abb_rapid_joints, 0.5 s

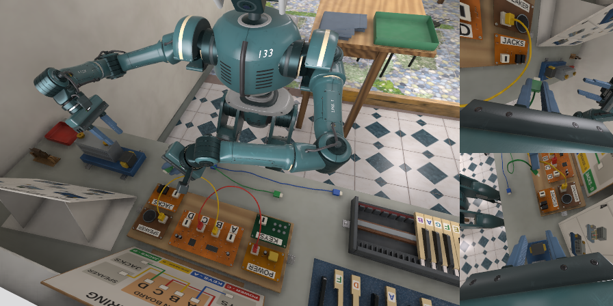R joints 52 68 -30 96 -73 103 -62, 425 -341 219, 0 50 -87, 100 0 0, 38. L joints 78 14 -78 89 -86 56 67, 456 -137 170, -1 -71 -71, -3 -71 71, 19. Torso joints 362. Base. Camera 768 203 770, -56 -24 -79, -34 94 -5
T_ROB_R: MoveAbsJ [52.3,67.8,-29.5,96.3,-72.7,103.4,-61.8], vmax, fine, tool0;
T_ROB_R: g_MoveTo 38.0;
T_ROB_L: MoveAbsJ [78.3,14.5,-78.4,88.7,-85.7,55.7,66.7], vmax, fine, tool0;
T_ROB_L: g_MoveTo 19.0;
Set_torso [361.6];
Set_base [0.0,0.0,0.0];

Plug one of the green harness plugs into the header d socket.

T_ROB_L: MoveAbsJ [82.5,16.5,-79.1,79.4,-78.3,63.6,110.4], vmax, fine, tool0;
T_ROB_L: g_MoveTo 9.0;
Set_base [-0.1,-0.2,0.0];
